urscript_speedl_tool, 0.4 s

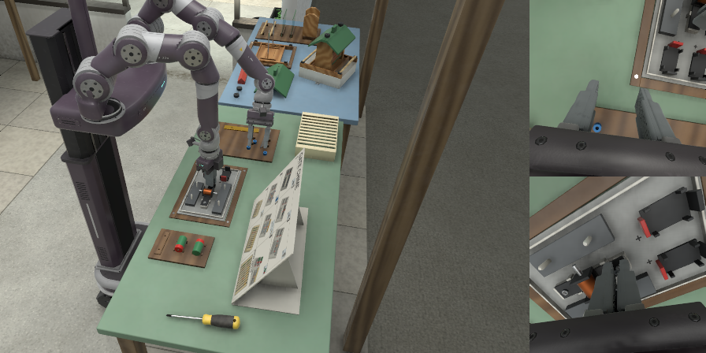R -145 1031 1129, 0 100 -1, 47 0 89, 8. L 18 960 1266, -7 91 -42, -99 0 16, 48. Base. Camera 1074, 3 66 75, 100 -5 0

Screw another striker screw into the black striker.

speedl(in_tool([0.002, -0.001, 0.012, 0.00, 0.00, 0.00]), a=5) # right
rq_move(237) # right
speedl(in_tool([0.000, 0.000, 0.000, 0.00, 0.00, 0.00]), a=5) # left
rq_move(124) # left
set_base([0.000, 0.000, 0.000])
